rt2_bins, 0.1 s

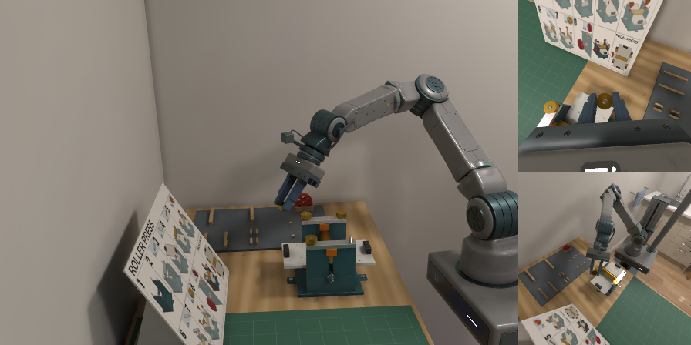R 584 -79 203, 57 24 -79, 39 -92 1, 26. Base. Camera 790 1139 753, -11 -93 -35, -99 14 -4

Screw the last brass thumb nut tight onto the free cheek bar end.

0 115 141 128 129 128 135 219 128 128 128
